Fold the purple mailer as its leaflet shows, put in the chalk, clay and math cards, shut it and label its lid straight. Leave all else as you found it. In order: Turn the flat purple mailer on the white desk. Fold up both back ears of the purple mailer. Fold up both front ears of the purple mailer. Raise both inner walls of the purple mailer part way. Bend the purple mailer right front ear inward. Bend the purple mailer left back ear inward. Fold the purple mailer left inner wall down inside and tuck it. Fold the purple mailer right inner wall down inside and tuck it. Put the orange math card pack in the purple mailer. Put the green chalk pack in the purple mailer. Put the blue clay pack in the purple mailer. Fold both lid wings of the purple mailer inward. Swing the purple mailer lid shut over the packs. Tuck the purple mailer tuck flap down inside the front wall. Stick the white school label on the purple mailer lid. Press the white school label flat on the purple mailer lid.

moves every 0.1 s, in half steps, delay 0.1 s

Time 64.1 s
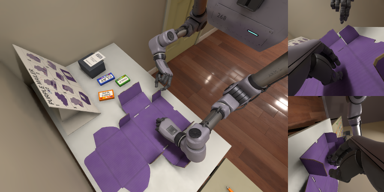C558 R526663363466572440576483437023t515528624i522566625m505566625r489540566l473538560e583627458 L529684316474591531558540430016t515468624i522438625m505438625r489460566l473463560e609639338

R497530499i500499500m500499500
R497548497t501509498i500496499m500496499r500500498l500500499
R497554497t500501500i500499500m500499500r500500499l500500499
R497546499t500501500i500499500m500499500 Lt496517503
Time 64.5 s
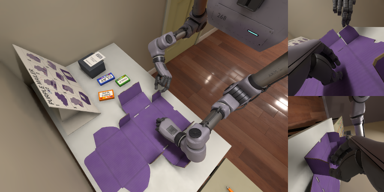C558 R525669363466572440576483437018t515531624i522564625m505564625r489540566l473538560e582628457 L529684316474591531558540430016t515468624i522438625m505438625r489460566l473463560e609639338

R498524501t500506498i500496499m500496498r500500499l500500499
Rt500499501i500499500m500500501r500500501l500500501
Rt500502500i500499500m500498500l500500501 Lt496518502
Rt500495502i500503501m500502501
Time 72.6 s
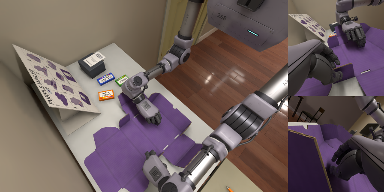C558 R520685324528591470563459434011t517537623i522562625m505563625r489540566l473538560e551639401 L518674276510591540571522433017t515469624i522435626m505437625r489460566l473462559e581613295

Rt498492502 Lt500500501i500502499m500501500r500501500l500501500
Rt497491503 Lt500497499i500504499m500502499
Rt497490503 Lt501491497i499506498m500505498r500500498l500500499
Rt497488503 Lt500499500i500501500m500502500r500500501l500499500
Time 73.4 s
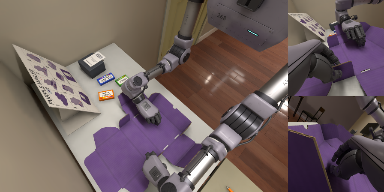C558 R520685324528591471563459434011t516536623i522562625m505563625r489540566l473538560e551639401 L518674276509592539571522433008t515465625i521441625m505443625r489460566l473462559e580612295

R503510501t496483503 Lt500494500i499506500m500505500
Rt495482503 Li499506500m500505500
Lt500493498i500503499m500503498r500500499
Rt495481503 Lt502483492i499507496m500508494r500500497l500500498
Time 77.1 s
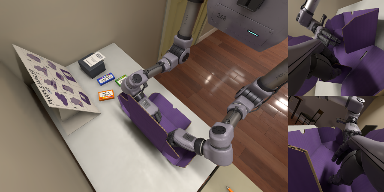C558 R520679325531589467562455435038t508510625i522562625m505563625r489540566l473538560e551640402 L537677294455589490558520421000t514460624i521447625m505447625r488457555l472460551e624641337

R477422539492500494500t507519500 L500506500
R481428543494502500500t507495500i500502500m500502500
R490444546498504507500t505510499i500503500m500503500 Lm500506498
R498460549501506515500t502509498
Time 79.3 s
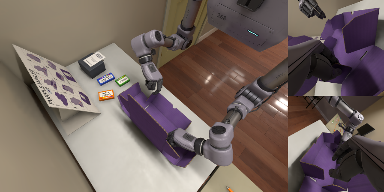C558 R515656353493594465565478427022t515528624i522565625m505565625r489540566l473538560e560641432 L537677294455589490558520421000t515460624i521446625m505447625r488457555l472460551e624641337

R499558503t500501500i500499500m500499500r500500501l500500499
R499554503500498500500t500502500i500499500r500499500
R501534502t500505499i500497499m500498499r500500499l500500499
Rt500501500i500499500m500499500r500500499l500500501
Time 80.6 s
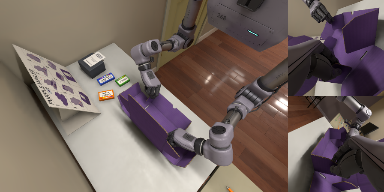C558 R515668354493594465566478428005t515537624i521556625m505557625r489540566l473538560e562640434 L537677294455589490558520421000t515460624i521446625m505447625r488457555l472460551e624641337

Rt500504500i500495500m500495500
Rt500499500i500499500m500495500
Rt501505498i500497498m500499499l500500499
Rt501510496i500496498m500499498r500500497l500500498
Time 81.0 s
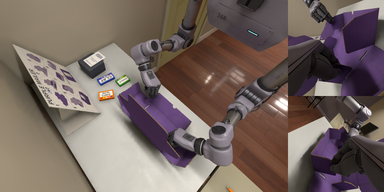C558 R515668354493594465566478428000t515538625i521553626m505553626r489540566l473538560e562640434 L537677294455589490558520421000t515460624i521446625m505447625r488457555l472460551e624641337

Rt502515495i500495498m500498498l500500497
Rt501513496m500496498r500500497
Rt501511497i499493498r500500497l500500498
Ri499493497m500495497r500500497l500500498
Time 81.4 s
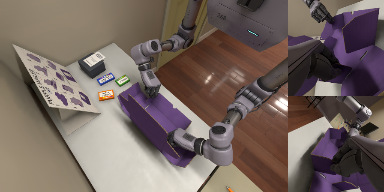C558 R515668354493594465566478428000t515540624i521554626m505554625r489540563l473538557e562640434 L537677294455589490558520421000t515460624i521446625m505447625r488457555l472460551e624641337

Rt501510496l500500498
Rr500500497l500500498
R499500498501500497500
R489502485508500487500m500496498r500501497l500501498 L504508499
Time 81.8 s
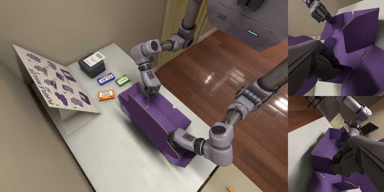C558 R515668354493594466566478428000t515540624i521553625m505554625r489540559l473538554e562640434 L537677294455589490558520421000t515460624i521446625m505447625r488457555l472460551e624641337

R480506473514500478500 L506510498
R476508468518500473500 L505510496
R480510473519500468500r500501499l500501498 L505508496
R481510475519502468500 L505508496
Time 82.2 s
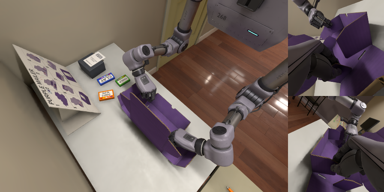C558 R512669348510597476562475425000t515540624i521553625m505555625r488541557l473538553e553641426 L538678294455589490558520421000t515460624i521447625m505447625r488457555l472460551e625641337

R482512477519502468500 L503508497
R484514478517502469500t502510497m500494497r500501499l500501499 L502508495502502499500
R484518478518502471500 L502506495t504490496i500504498m500507496
R484520478518502473500 L504506494
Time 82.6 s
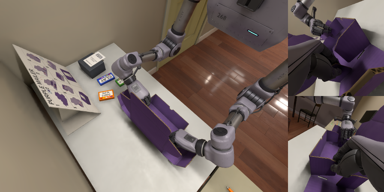C558 R508672344533594489554472421000t515540624i521553625m505555625r488542556l472540551e541640417 L538678293454589491557521420000t515460624i521447625m505446625r488457555l472460551e626641335

R487520481515502476500 L504506494
R491520486507502485500
R495520491
R499514496502500499500
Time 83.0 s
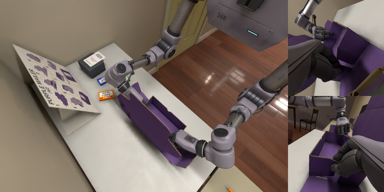C558 R506675341547588497549471418000t515540624i521553625m505556626r488543556l472540551e533638409 L539678293454589491557521420000t515460623i521447625m505446625r488457555l472460551e626641335

R502510499
hold
hold
R502508499501500497500 Lt503493498i500503499m500507497
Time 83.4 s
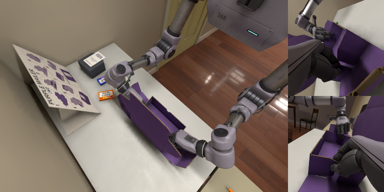C558 R506676341546589497550471418000t515540624i521553625m505556626r488543556l472540550e533638408 L539678293454589491557521420000t515460623i521447625m505446625r488457555l472460551e626641334

Ri500495499m500492496 Lt501498499i500501500m500502499
Lt500501500i500499500m500499500
hold
L501506497t500501500i500499500m500499500
Li500499500m500499500
Lt500503500i500497500m500497500
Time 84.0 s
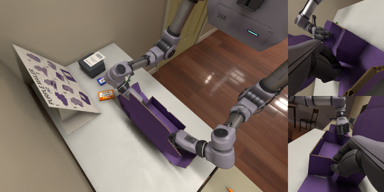C558 R506676340546589497550471418000t515540624i521553626m505555626r488543556l472540550e533638408 L539678293455589491557521420002t515462624i521445625m505444625r488457555l472460551e626641334

Lt501508500i501493500m500492500r500501503l500501502
Lt500511501i501489501m500490500r500501505l501502505
Li501490501m500491500r500501505l501502507
Lm500495500r500501505
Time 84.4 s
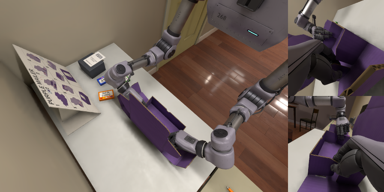C558 R505676340546589497550471418000t515540624i521553626m505555626r488543556l472540550e533638408 L539679292455589491557521421015t515468624i522439625m505437625r488458558l473461553e626641334

Lr500501505l500500504
Lr500501504l500500502
Lr500501503
Lr500501502
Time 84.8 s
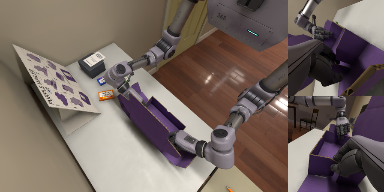C558 R505676340546589497550471418000t515540624i521553626m505555626r488543556l472540550e533638408 L539678292455589491557521421026t515473625i522433626m505432625r489459564l473462559e626641334

hold
L500496500499500498500t500501500i500499500m500499500
L496472506504494494500t500505500i500495500m500496500
L491448510509490490500t500501500i500499500m500499500
L498442507513492487500t500504500i500497500m500497500
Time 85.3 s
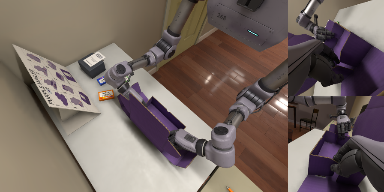C558 R506676340546589497550471418000t515540624i521553626m505555626r488543556l472540550e533638408 L538674293458590492560521423031t514476625i523430626m505430625r489460566l473462559e625641335

L511444501516494484500t501505500i500495500m500495500
L537452483523500480500t500509500i501491500m500491500
L557460468527504480500t500511500i501489500m500489500
L571470455526506483500t500512500i501489500m500489500
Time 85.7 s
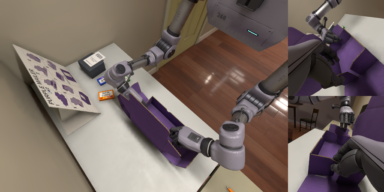C558 R505676341546589497550471418000t515540624i521553626m505555625r488543556l472540550e533638408 L543663293470595504565523427043t515482625i523424626m505424625r489460566l473462559e623641330

L575478447521506487500
L576488438517504494500
L578496431515502499500
L579504427513500500500
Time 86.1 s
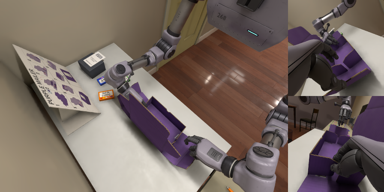C558 R505676340546589497550471418000t515540624i521553626m505555625r488543556l472540550e533638408 L560659281478596519564529429062t515492625i524415626m505415625r489460566l473462559e642635306

Rt500509497i500495498 L574510431509500501500
L553530450507500502500
L530552471
L510558492
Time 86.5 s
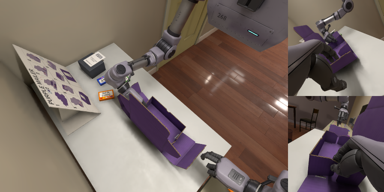C558 R506676340546589497550471418000t515540624i521553626m505555625r488543556l472540550e533638408 L573663268477594525564534431063t515492625i524415626m505415625r489460566l473462559e656623292

L499552503501500502500
L483530518506500506500
L469510532513500513500
Rm500492495 L464500538516500516500
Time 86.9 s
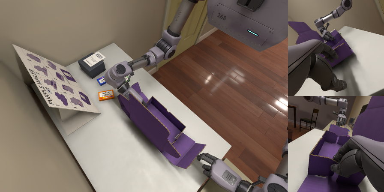C558 R506676340546589497550471418000t515540624i521553626m505555625r488543556l472540550e533638408 L571672271473592529562539432063t515492625i524415626m505415625r489460566l473462559e652627295

L467498534518500515500
L469496534518500517500m500499500
L472494531517500518500
L483496518510500511500
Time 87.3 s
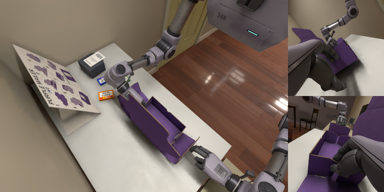C558 R505676340546589497550471418000t515539624i521553626m505554624r488543556l472540550e533638408 L563671279462583540556555439063t515492625i524415626m505415625r489460566l473462559e648630298

hold
Li500498500
R505510502
hold
Li500497499
L503502501
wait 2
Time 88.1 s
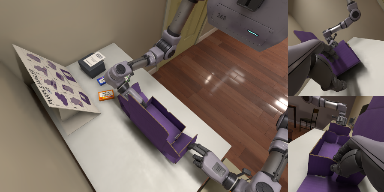C558 R505676340546589497550471418000t516539624i521553626m505554624r488543556l472540551e533638408 L562671280460581543555559440064t515492625i524414625m505414625r489460566l473462559e647631299

hold
L491500511505500502500
L480500522511502509500
Rt499510497m500494497 L472504531515502512500i500498501
L469506534513500513500t500499500i500502501m500502500
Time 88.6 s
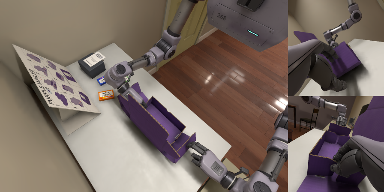C558 R505676340546589496550471418000t516539624i521553626m505554624r488543556l472540551e533638408 L560671283457578547552563443064t515492625i524414625m505414625r489460566l473462559e645632301

L469510534510500511500m500501500
L472510531509500508500t500493500i500506500m500503500r500500499l500500499
L477498527t501486499i499508499m500505499r500500497l500500497
L477486527497500497500t501477497i499512499m500510499
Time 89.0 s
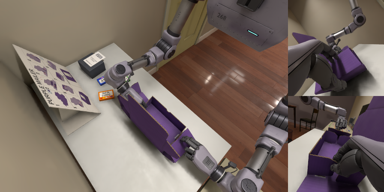C558 R505676340546589497550471418000t515540624i521553626m505553624r488543556l472540551e533638408 L553672290452570553547572448060t515491625i524416626m505416625r489460566l473462559e639635305

L474482530488500489500t501478497i499511499m500511499r500500497
L468484536482500483500t501481497i499512499m500511499r500500497l500500498
L468490536478500480500t501491498m500508499l500500498
L469498534476500479500t501499500i500505500m500504500r500500497l500500498
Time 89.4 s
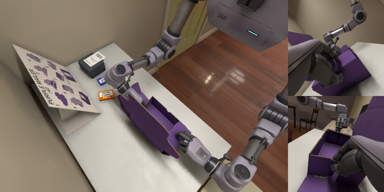C558 R506676340546589496550471418000t515540624i521553626m505554624r488543556l472540550e533638408 L547669296457577548551564443029t515471623i523428625m505427624r489460562l473462556e636637312

L474504530475500477500t500502501m500502501r500499497l500499498
L477506527473498477500t500501501r500500498
L481514524471498482500t500498500i500499500m500499500r500500501l500500501
L483524525466498488500t500495499i500499500m500500499
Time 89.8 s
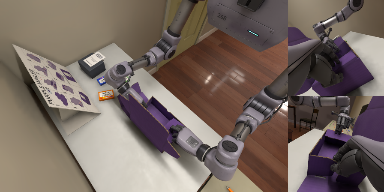C558 R506676340546589496550471418000t515540624i521553626m505554624r488543556l472540550e533638408 L542669301471590531561543433027t516474623i522433625m505431624r488459559l473462553e626640324

L488530521465498491500t500493499i500498500m500499499r500500502
L491530518468498492500t500500501i500498501m500500502r500500506l500500505
L496524512478500497500t500500501m500502502
Ri500494498m500495498 L500516506487500500500l500500504
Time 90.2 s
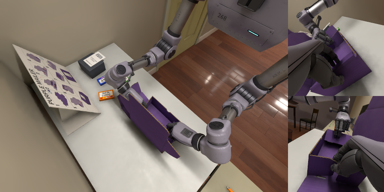C558 R506676340546589496550471418000t515540624i521553626m505554624r488543556l472540550e533638408 L541673303478597506565519427035t514480624i523431625m505430624r489460561l473462556e616640341

L504510501492500501500t501491499i500501500m500501500
L506508498492500503500t502482497i500506499m500503498r500500498l500500498
L506506498492502503500t503476494i499511497m500508496r500500497
L504506499494500502500t503476494i499512497m500510496
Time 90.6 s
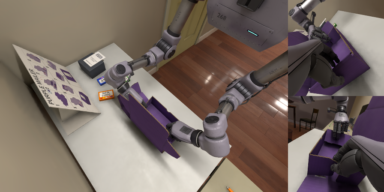C558 R505676340546589496550471418000t515540624i521553626m505554625r488543556l472540550e533638408 L541675303477597498566514426034t514479625i523430626m505431625r489460565l473462559e615640345

L501504502496500501500t503479494i499512496m500509497r500500497l500500498
Lt502482495i499509498m500505499r500500497l500500498
Lt501485496i500506499m500503500l500500498
Lt501487497i500504499m500501500r500500497l500500498
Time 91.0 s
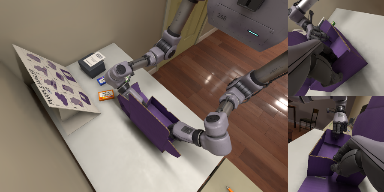C558 R506676340546589496550471418000t515540624i521553626m505554625r488543556l472540550e533638408 L542676302477597494566511425018t515471623i522438624m505439622r489460561l473462556e615640347

Ll500500498
L499502503503502503500t502477492i499509497m500505498r500499497l500499498
L500502500506502504500t502474491i499510497m500507497l500499498
L500502500506502504500t502473490i499512496m500509497l500499498
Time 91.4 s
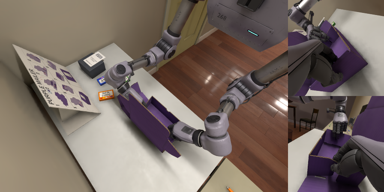C558 R506676340546589496550471418000t515540624i521553626m505554625r488543556l472540550e533638408 L543676302476597495565512425017t515471623i522438624m505439623r488459558l473462554e616640346

L500502500506502506500i499513496m500510497r500499499l500499498
L500504500506502506500t502475491m500510496
L501504497506502506500r500499499l500499499
L501502497506502504500m500510495r500499499
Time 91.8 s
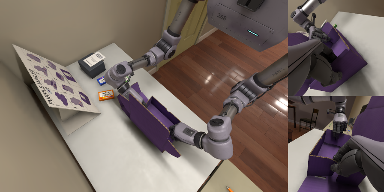C558 R506676340546589496550471418000t515540624i521553626m505554625r488543556l472540550e533638408 L543676302473596499564517425015t514469623i522438624m505440624r488458556l472460551e619641343

L501502497506502504500
L501504497504502507500
L503504497504500505500
L503506497t502478492i499514495m500511495
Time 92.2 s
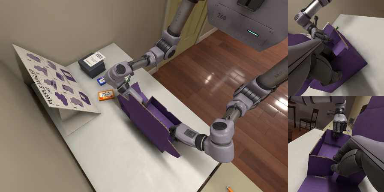C558 R506676340546589496550471418000t515540624i521553626m505554625r488543556l472540550e533638408 L543676301469595503563522426014t514467623i522437625m505439624r488457556l472460551e623641339

L502508499500500500500
L500510500
L500512500499500498500t503481493i499515494m500513494
L500514500499500496500
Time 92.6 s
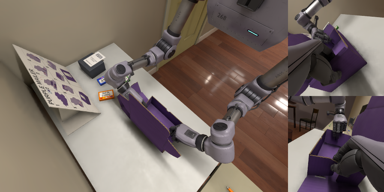C558 R506676340546589496550471418000t515540624i521553626m505554625r488543556l472540550e533638408 L543676301469595503563522426013t514466622i522437625m505438624r488457556l472460551e624641339

L502516499497500497500
L502516499
Lt504478492i499512496m500510496
hold
hold
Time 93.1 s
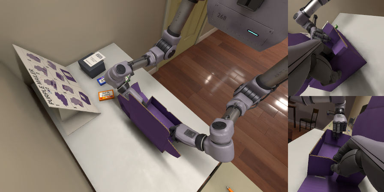C558 R506676340546589496550471418000t515540624i521553626m505554625r488543556l472540550e533638408 L543677301470595501564521426012t514465622i522437625m505438624r488457556l472460551e623641340

hold
hold
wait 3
L498518501496498495500
L499520503492498490500
